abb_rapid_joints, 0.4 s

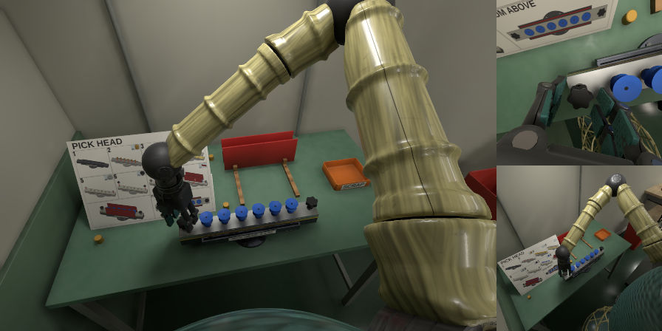R joints 117 23 52 123 100 55 130, 564 -1 976, 0 0 -100, -66 -75 0, 51. Torso joints 724. Base. Head -22 44. Camera 126 -31 1576, 67 -27 -70, -38 -93 0
MoveAbsJ [117.4,22.9,51.8,122.7,99.7,55.0,129.6], vmax, fine, tool0;
g_MoveTo 50.9;
Set_torso [724.1];
Set_base [0.0,0.0,0.0];
Set_head [-22.0,44.0];

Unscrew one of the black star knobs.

MoveAbsJ [117.7,22.5,51.5,122.7,99.4,54.7,133.1], vmax, fine, tool0;
g_MoveTo 25.2;
Set_base [0.1,0.0,0.0];
